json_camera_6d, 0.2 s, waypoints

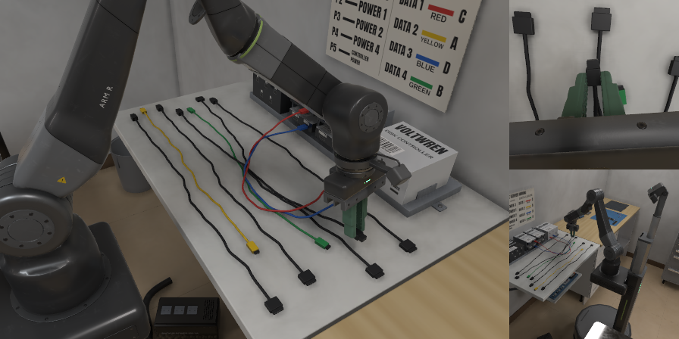R 182 105 738, 11 87 48, -76 38 -53, 15. Base. Camera 575, 1 -80 -59
{"arm": {"position": [0.182, 0.105, 0.738], "rotation": [0.639, 0.306, -0.705, -0.761, 0.379, -0.526], "gripper": 0.015}, "base": [0.000, 0.000, 0.000]}

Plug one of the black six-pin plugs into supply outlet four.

{"arm": {"position": [0.152, 0.086, 0.713], "rotation": [0.684, 0.283, -0.672, -0.720, 0.406, -0.562], "gripper": 0.000}, "base": [0.000, 0.000, 0.000]}
